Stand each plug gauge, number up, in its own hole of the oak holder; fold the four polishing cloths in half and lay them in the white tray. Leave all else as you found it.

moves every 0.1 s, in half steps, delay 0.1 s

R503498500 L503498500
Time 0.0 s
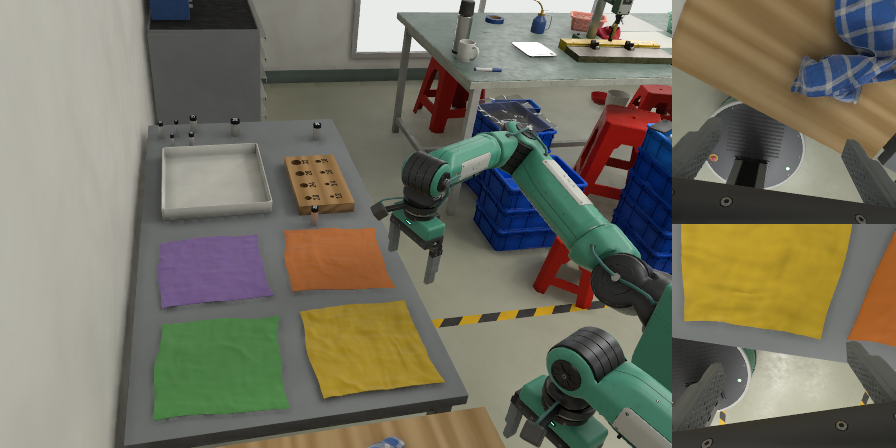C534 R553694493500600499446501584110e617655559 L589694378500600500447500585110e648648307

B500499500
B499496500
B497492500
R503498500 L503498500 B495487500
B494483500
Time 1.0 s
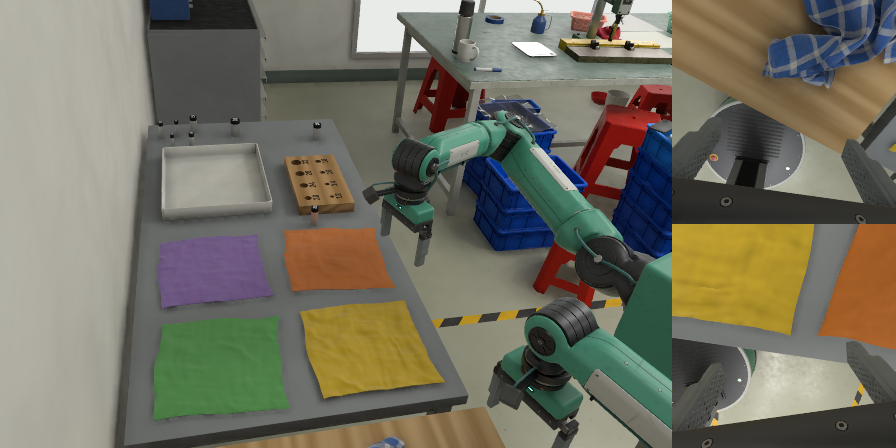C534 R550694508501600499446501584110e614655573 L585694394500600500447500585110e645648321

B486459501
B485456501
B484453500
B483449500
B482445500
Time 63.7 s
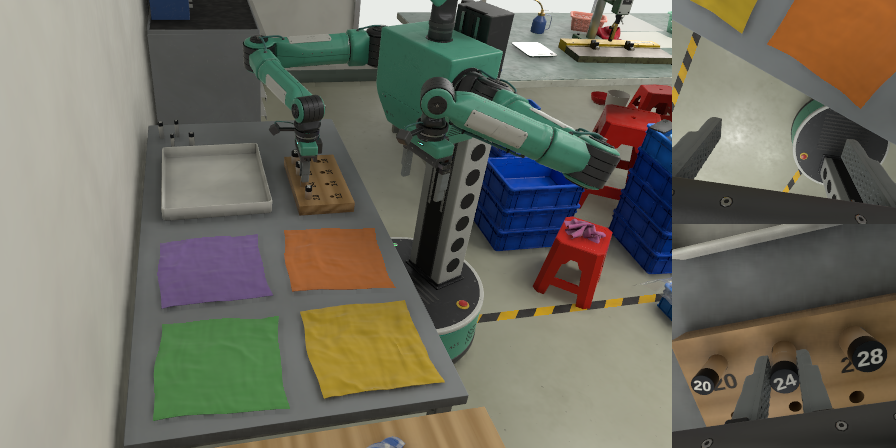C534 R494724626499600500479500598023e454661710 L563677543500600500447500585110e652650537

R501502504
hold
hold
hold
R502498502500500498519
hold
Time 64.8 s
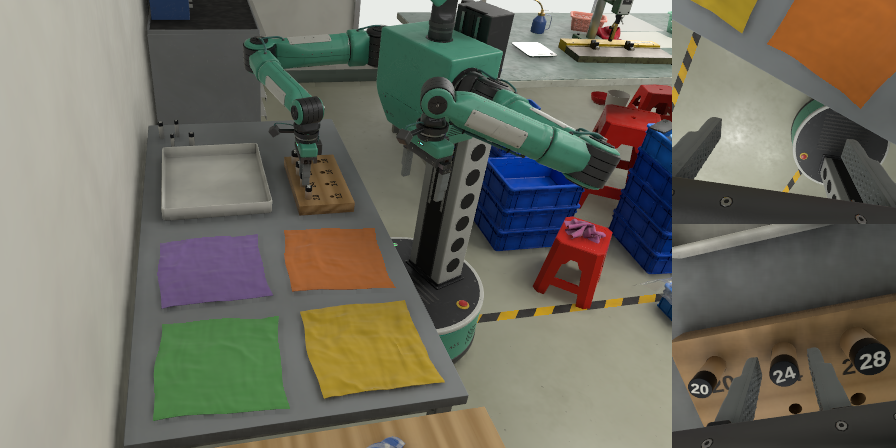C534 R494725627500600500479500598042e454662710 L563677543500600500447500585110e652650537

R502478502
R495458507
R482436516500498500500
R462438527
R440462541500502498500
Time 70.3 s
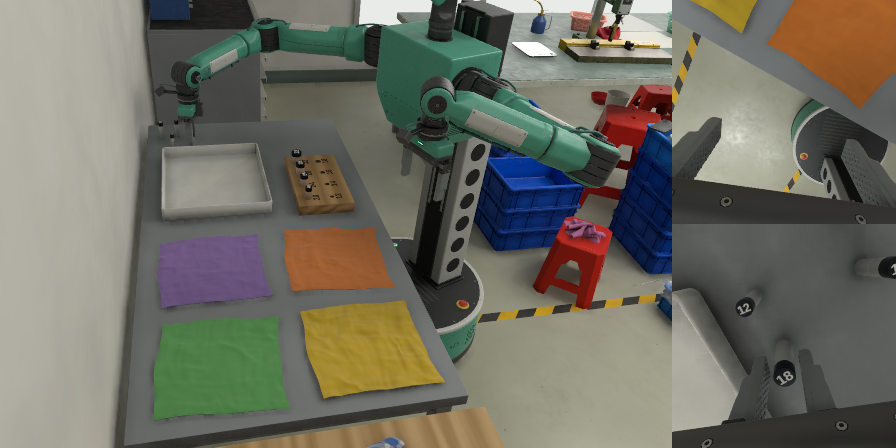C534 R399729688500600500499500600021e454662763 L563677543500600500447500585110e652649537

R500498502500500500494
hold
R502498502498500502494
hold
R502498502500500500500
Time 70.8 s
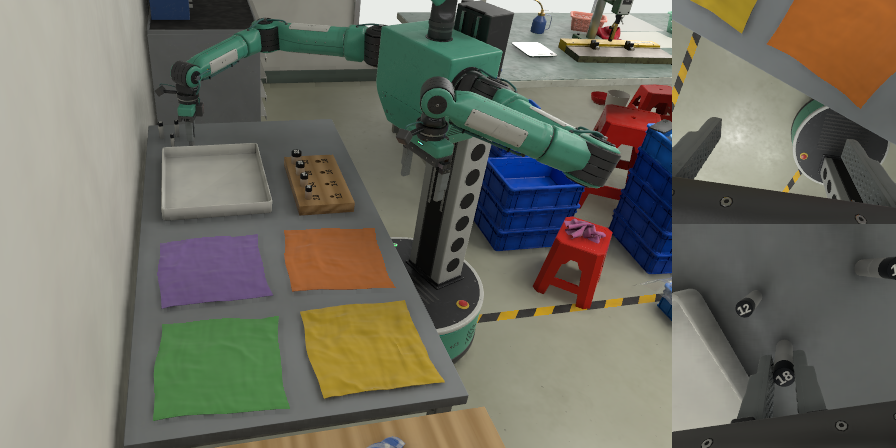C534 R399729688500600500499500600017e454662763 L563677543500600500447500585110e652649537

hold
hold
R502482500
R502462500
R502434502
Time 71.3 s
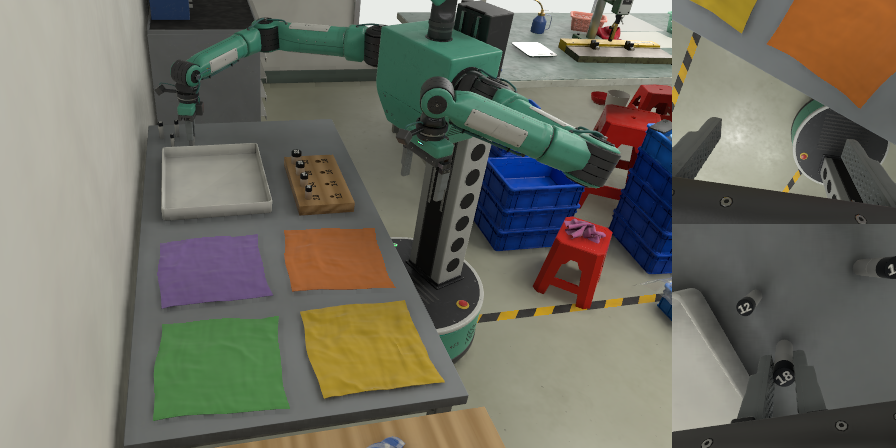C534 R399727688500600500499500600017e454662763 L563677543500600500447500585110e652649537

R504416502
R512412500
R525424497e502468502 Le496500498
R550450490500498500500e504478513
R574474485500496500500e506486517
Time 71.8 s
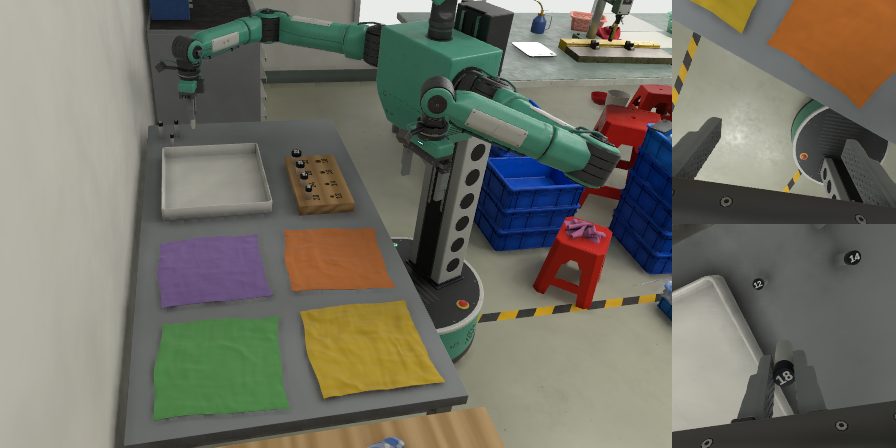C534 R402707687500600500499500600017e455655765 L563676543500600500447500585110e652649537

R587494483500496500500
R589496481500496500500
R589496481500494498500
R589498481500494498500
R591500482500494500500
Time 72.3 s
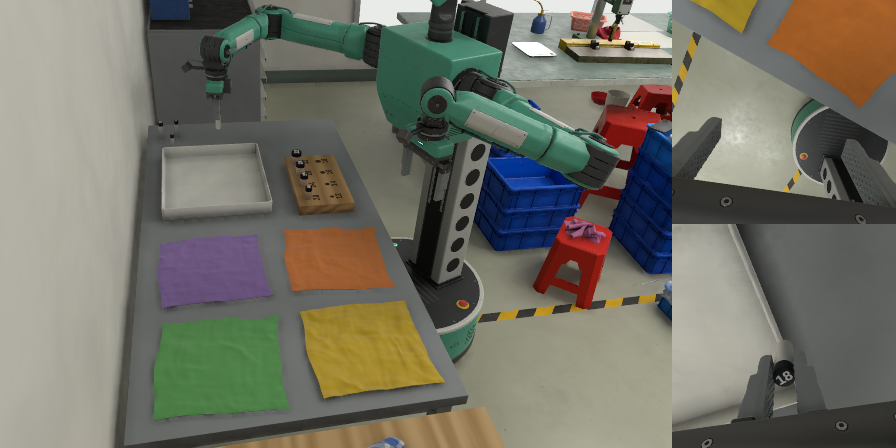C534 R425706682500600500495500600017e456653770 L563677543500600500447500585110e652650537

R591500482500494500500
R589498481500494500500
R589498481500494498500
R589500481498494498500
R589500481498494500500
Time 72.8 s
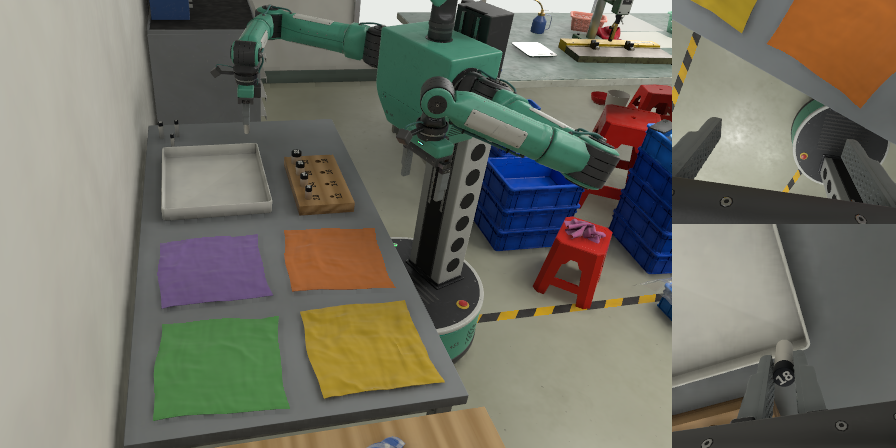C534 R448706677500600500489500599017e456653770 L563677543500600500447500585110e652650537

R587498483500494500500e493490479
R589498481500494500500e490494468
R589498481500494500500e490496466
R589500483500494498500e489498462 Le496502499
R587498483500494498500e490496454
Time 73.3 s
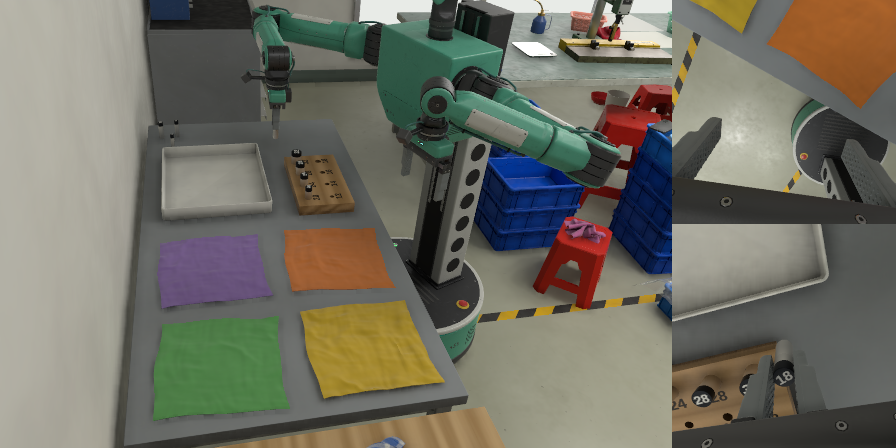C534 R471706672499600500484500599017e455652764 L563677543500600500447500585110e652649537

R589494481
R589500483500496500500
R587500483500494500500
R579512484
R570526487498496500500
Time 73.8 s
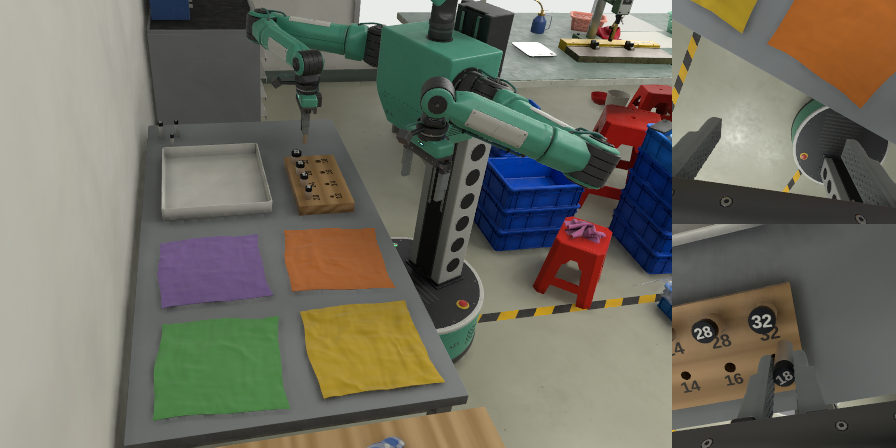C534 R494706666499600500479499598017e452651750 L563677543500600500447500585110e652649537

R550542490
R531548496
R514540500
R506526501
R502512502
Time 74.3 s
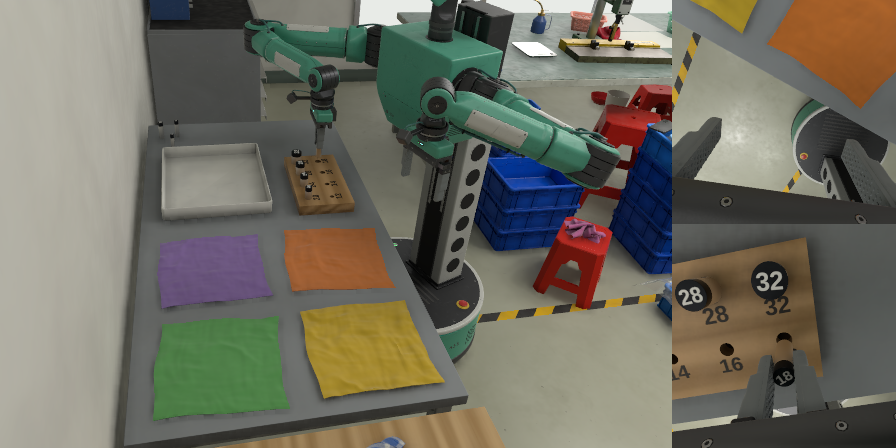C534 R504717664500600500478500598017e451657740 L563677543500600500447500585110e652649537

hold
hold
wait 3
R498498504
hold
hold
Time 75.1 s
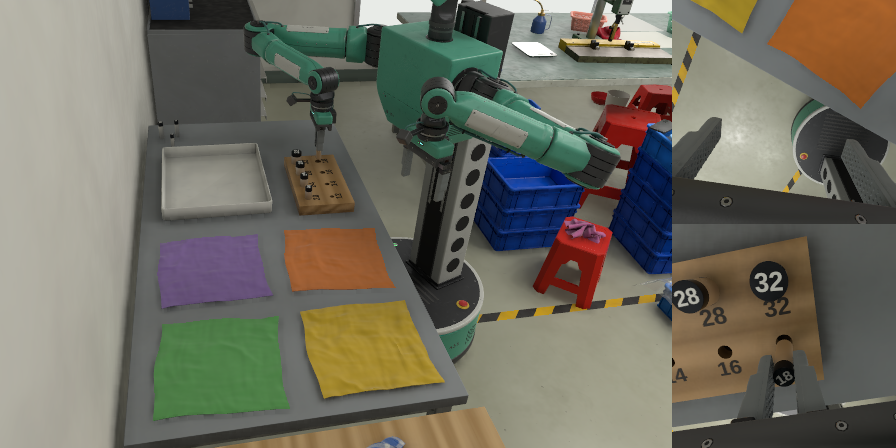C534 R503718664499600500478500598017e451658741 L563677543500600500447500585110e652649537

hold
R504502502
R504504502
R504504502
R502502502
R502502502
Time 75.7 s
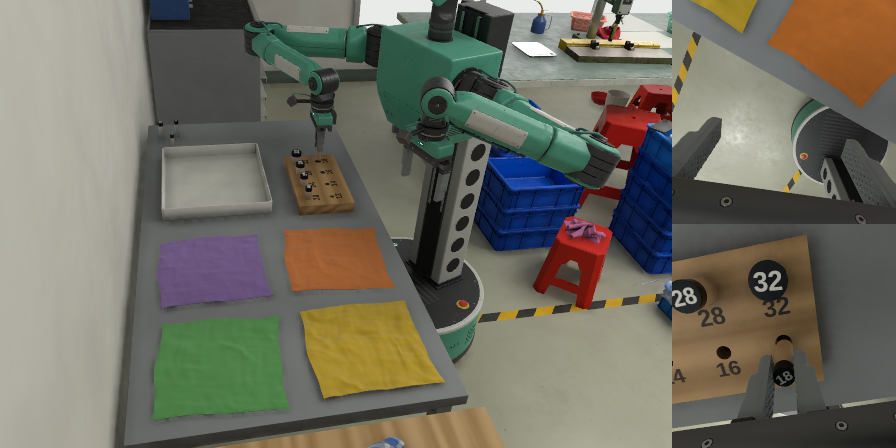C534 R504719664500600500478500598017e451659740 L563677543500600500447500585110e652649537

R500504502
R500504502
R500504502
hold
hold
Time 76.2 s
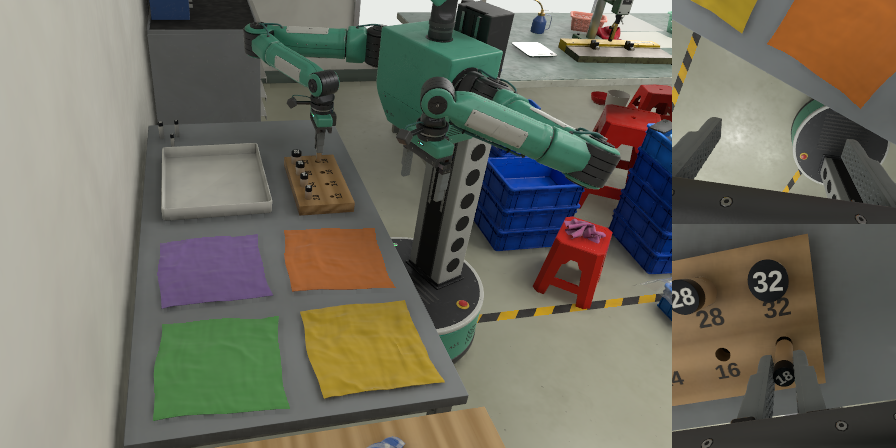C534 R504720664499600500478500598017e451660740 L563677543500600500447500585110e652649537

hold
R502504502
R502510502e500500498
R502514502
R502516502
R501514504500500498500
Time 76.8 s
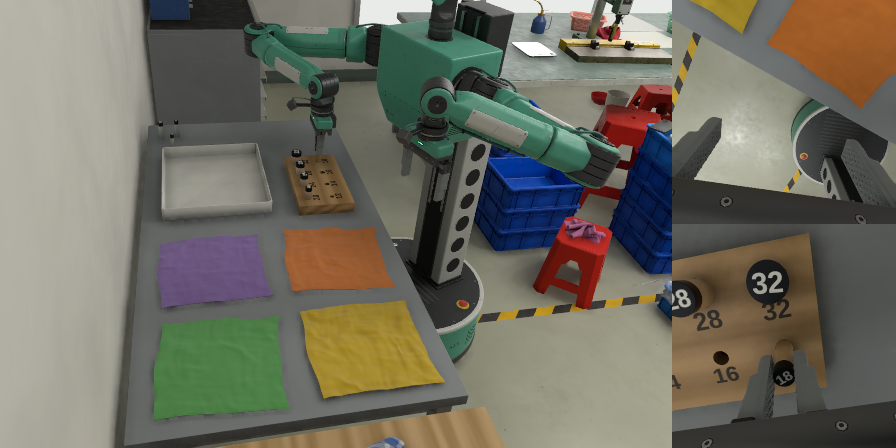C534 R504722664499600500478500598017e451660740 L563677543500600500447500585110e652649537

R501510504
hold
R502502502
hold
hold
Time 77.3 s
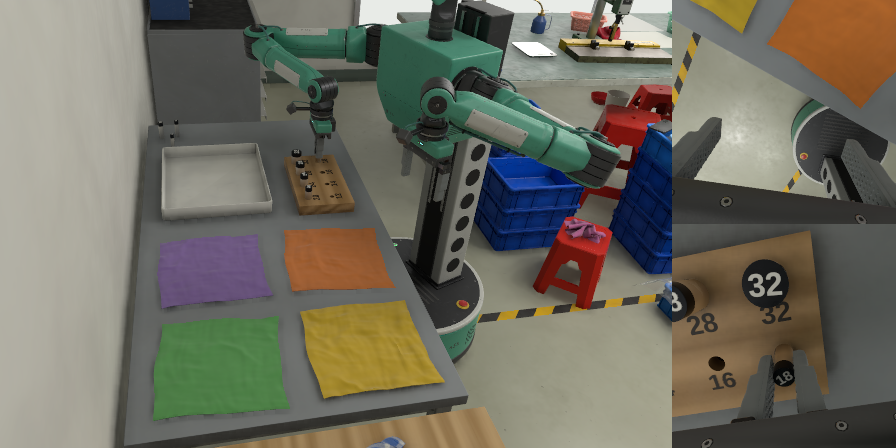C534 R504725664500600500478500598017e451662740 L563677543500600500447500585110e652649537

hold
R502500502500500500519
hold
R502498502
hold
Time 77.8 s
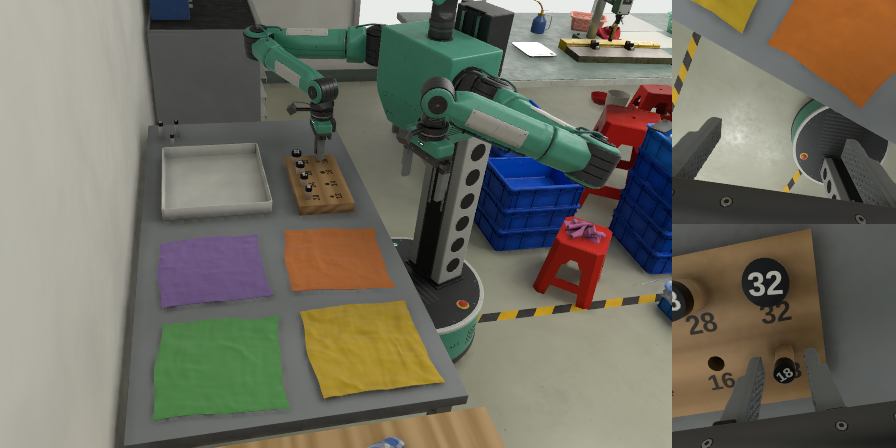C534 R504725664500600500478500598036e451662740 L563677543500600500447500585110e652649537

hold
hold
R500492502
R500480502
R493460505
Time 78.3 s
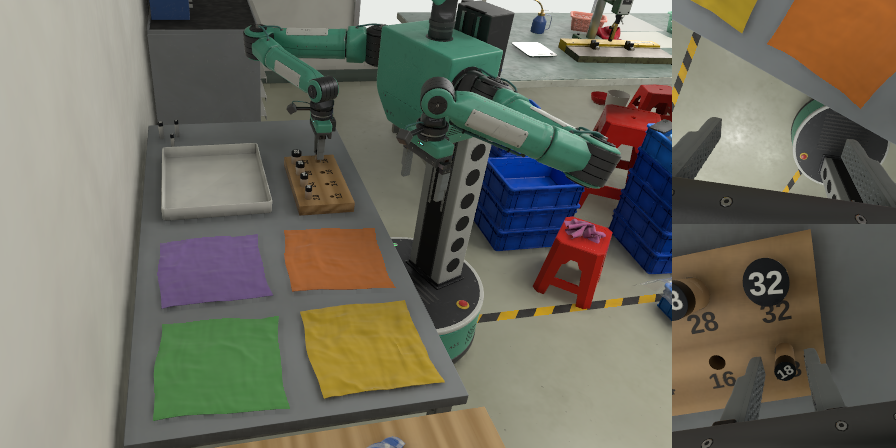C534 R504724664500600500478500598036e451662740 L563677543500600500447500585110e652649537

R483440510
R461442517
R436464526500502498500
R419486532500504498500
R413496535500504500500
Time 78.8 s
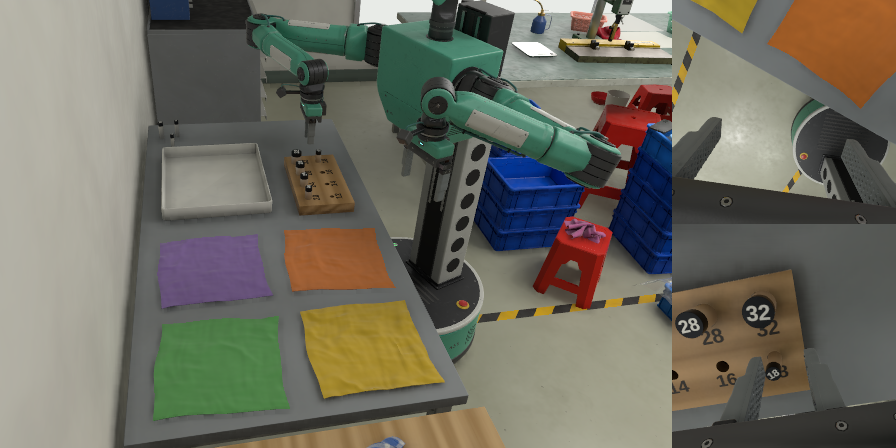C534 R494713668501600500479500598036e451655749 L563677543500600500447500585110e652649537

R413498535500504500500
R415498533500506500500e517498559
R415498531e516496550
R413500531500504502500e514496546 Le498498500
R413502533500506502500
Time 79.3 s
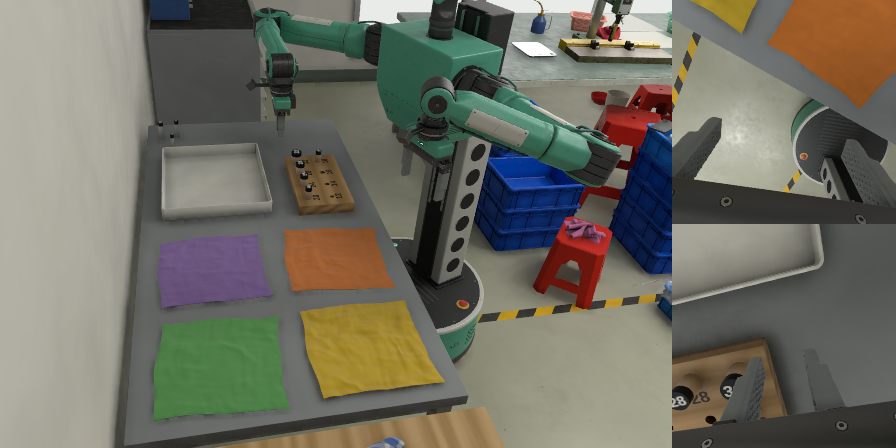C534 R470713676501600500483500599036e455655767 L563677543500600500447500585110e652648537

R415500533500506502500
R415498533500506500500
R413498533
R413498533500506500500
R415498531
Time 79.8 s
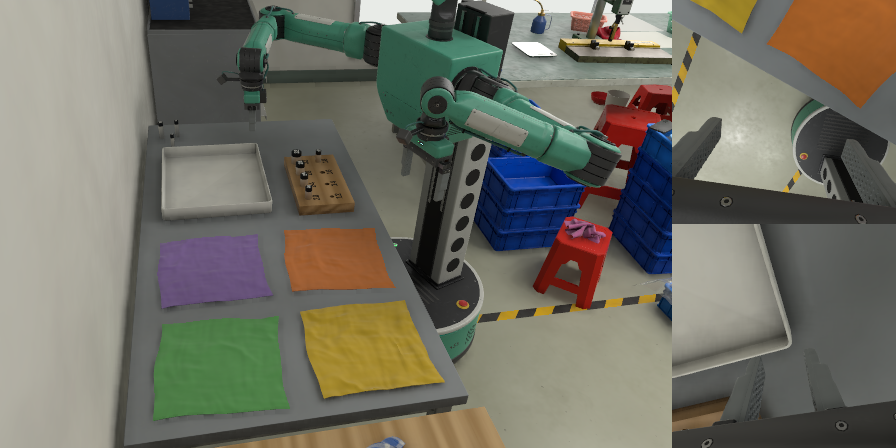C534 R447713685501600500487500599036e459656777 L563677543500600500447500585110e652649537

R413500531502506502500
R413500533502506502500
R415498533500506502500
R415498533e499494496 Le496498499
R415498531500504500497
